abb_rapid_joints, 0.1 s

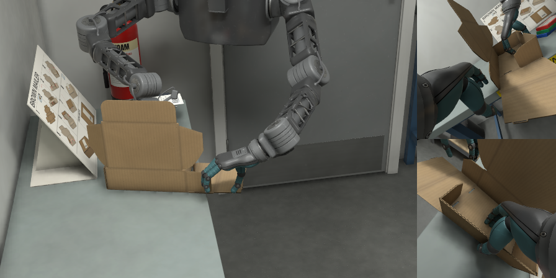R joints 85 23 -95 78 71 -64 44, 624 -45 845, -22 -6 -97, 93 28 -23, 54, tips 14 13 124, 21 82 126, 4 82 126, -13 82 122. L joints 61 21 -34 39 92 -69 -71, 731 187 859, 14 -31 -94, -39 86 -34, 62, tips 15 -8 124, 21 -85 125, 4 -85 125, -13 -86 122. Torso joints 264. Base. Camera 2157 675 1897, -81 -29 -51, -31 95 -5
T_ROB_R: MoveAbsJ [84.9,22.6,-94.9,77.7,70.7,-64.2,43.7], vmax, fine, tool0;
T_ROB_R: g_MoveTo 54.4;
T_ROB_R: Set_thumb [14.4,12.6,123.9];
T_ROB_R: Set_index [21.0,81.8,125.7];
T_ROB_R: Set_middle [3.8,82.2,125.7];
T_ROB_R: Set_ring [-12.5,81.7,122.0];
T_ROB_L: MoveAbsJ [61.4,20.6,-34.3,39.1,92.2,-69.0,-71.4], vmax, fine, tool0;
T_ROB_L: g_MoveTo 62.1;
T_ROB_L: Set_thumb [15.0,-8.1,124.4];
T_ROB_L: Set_index [21.2,-85.2,125.1];
T_ROB_L: Set_middle [4.0,-85.1,125.0];
T_ROB_L: Set_ring [-13.0,-85.9,121.7];
Set_torso [264.4];
Set_base [0.0,0.0,0.0];

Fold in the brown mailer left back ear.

T_ROB_R: MoveAbsJ [84.1,22.1,-95.5,76.6,71.2,-64.8,43.2], vmax, fine, tool0;
T_ROB_R: g_MoveTo 65.9;
T_ROB_R: Set_thumb [14.5,12.4,123.9];
T_ROB_R: Set_index [22.0,100.5,123.9];
T_ROB_R: Set_middle [3.1,85.1,126.6];
T_ROB_R: Set_ring [-12.5,81.8,122.1];
T_ROB_L: MoveAbsJ [53.3,26.7,-35.1,57.4,90.4,-63.6,-59.5], vmax, fine, tool0;
T_ROB_L: Set_thumb [15.0,-8.2,124.4];
T_ROB_L: Set_index [21.3,-85.1,125.1];
T_ROB_L: Set_middle [4.0,-85.4,124.9];
T_ROB_L: Set_ring [-12.5,-86.2,121.7];
Set_base [0.0,-0.1,0.0];
